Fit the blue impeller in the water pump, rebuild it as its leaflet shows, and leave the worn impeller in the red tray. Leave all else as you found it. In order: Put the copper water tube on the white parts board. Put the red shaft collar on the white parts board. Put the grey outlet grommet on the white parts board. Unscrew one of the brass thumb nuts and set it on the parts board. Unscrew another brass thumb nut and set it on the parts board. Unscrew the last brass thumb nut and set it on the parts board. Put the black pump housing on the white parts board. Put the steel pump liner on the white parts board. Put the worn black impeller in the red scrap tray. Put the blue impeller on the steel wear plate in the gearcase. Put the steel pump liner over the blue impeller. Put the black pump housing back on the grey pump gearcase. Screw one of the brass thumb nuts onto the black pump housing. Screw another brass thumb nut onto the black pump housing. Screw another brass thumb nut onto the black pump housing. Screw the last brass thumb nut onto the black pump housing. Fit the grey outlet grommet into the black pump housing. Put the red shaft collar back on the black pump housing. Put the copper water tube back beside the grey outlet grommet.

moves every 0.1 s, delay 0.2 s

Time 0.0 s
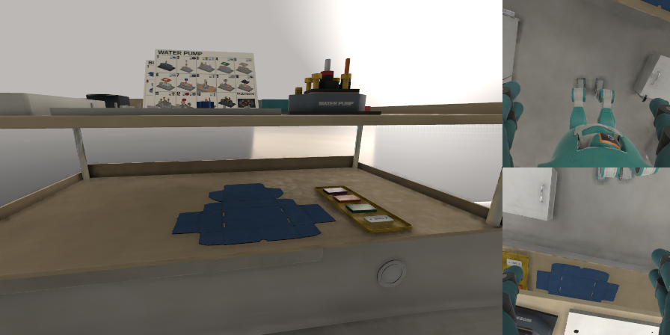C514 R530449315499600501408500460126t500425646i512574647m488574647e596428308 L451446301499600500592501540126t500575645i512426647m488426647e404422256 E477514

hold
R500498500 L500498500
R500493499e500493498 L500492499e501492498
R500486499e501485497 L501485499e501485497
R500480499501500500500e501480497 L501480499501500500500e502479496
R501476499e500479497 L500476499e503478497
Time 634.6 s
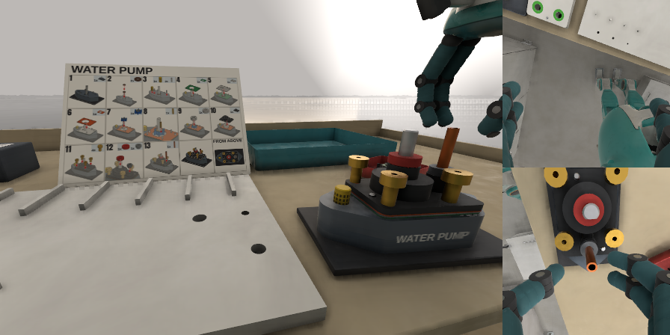C518 R563502315501600506490495599049t500466646i512532647m488532647e626440273 L410447244500600499588501548126t500575645i512426647m488426647e389423181 E471518

R508487485
R506495489m500501500
R503499494
hold
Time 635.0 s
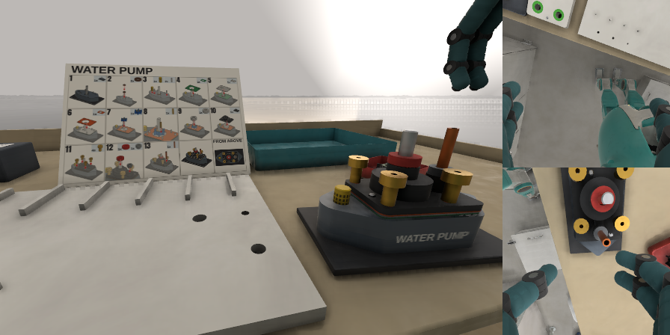C518 R567492308502600506490494599059t500461645i512538647m488537647e628435263 L410448244500600499588501548126t500575645i512426647m488426647e389423181 E471518

hold
hold
hold
hold
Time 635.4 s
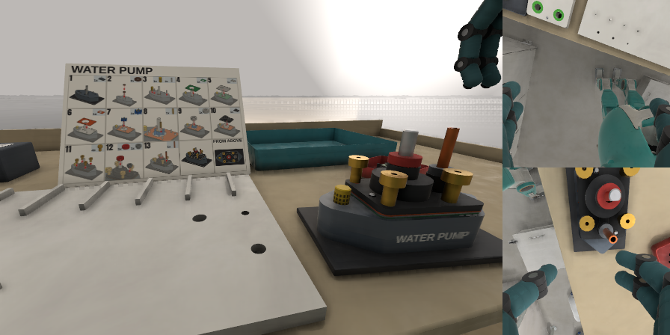C518 R567492307502600506490495599059t500461646i512538647m488538647e629435263 L410448244500600499588501548126t500575645i512426647m488426647e389423181 E471518

hold
hold
hold
hold
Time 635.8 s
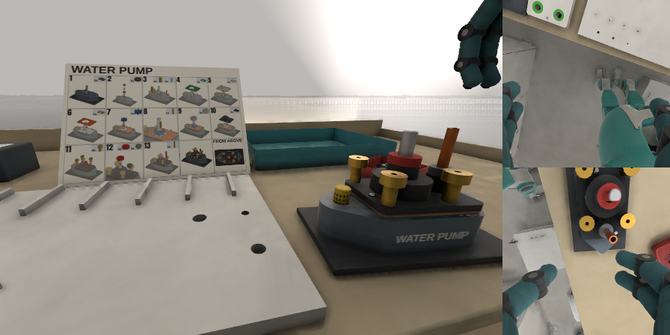C518 R567492307502600506490495599059t500461646i512538647m488538647e628435263 L410447244500600499588501548126t500575645i512426647m488426647e389423181 E471518

hold
hold
hold
hold
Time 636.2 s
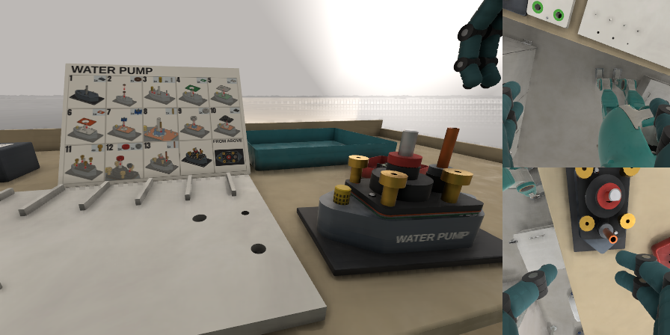C518 R567492307502600506490495599059t500461646i512538647m488538647e628435263 L410447244500600499588501548126t500575645i512426647m488426647e389423181 E471518

done
